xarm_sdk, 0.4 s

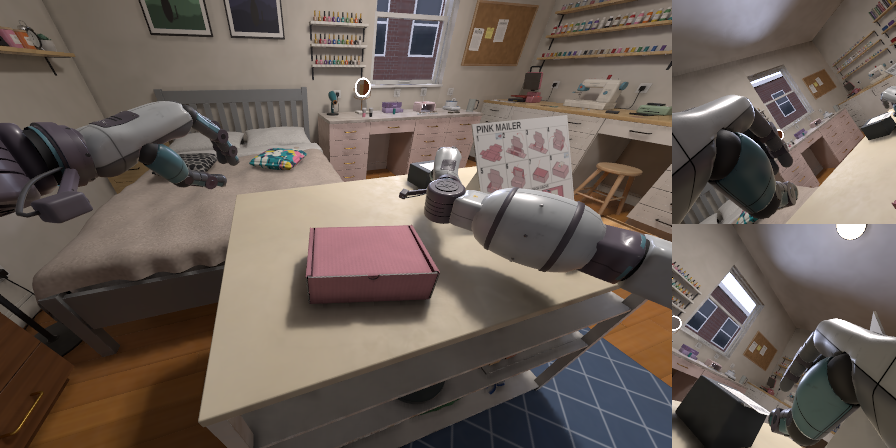R 1016 -290 913, 80 -32 -51, 47 -20 86, 13, tips 22 35 153, 23 82 155, 8 55 93. L 650 233 1042, 66 -24 -71, -66 25 -71, 21, tips 21 -38 153, 30 -79 155, 6 -79 154. Base. Head 4 34. Camera 286 6 1180, 83 6 -56, 7 -100 0
right.set_servo_cartesian([1016.5, -289.8, 912.8, 120.4, -0.4, 67.8])
right.set_gripper_position(92)
right.move_thumb(21.6, 34.8, 152.7)
right.move_index(23.3, 81.6, 154.7)
right.move_middle(8.2, 54.7, 93.2)
left.set_servo_cartesian([650.4, 233.5, 1041.8, -135.0, 0.2, -110.4])
left.set_gripper_position(147)
left.move_thumb(21.1, -37.8, 152.9)
left.move_index(29.6, -78.9, 154.9)
left.move_middle(5.6, -78.6, 154.4)
base.move(0.0, 0.0, 0.0)
head.move(4.1, 34.1)

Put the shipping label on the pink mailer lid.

right.set_servo_cartesian([1058.6, -321.4, 882.2, 120.2, -0.4, 68.0])
right.set_gripper_position(95)
right.move_thumb(21.7, 34.7, 152.7)
right.move_index(23.1, 82.5, 154.8)
left.set_servo_cartesian([650.5, 233.7, 1041.6, -135.0, 0.1, -110.4])
left.move_thumb(21.2, -37.6, 152.9)
left.move_index(29.4, -78.8, 154.9)
left.move_middle(5.6, -78.4, 154.4)
base.move(-0.1, -0.1, 0.0)
head.move(4.0, 34.0)
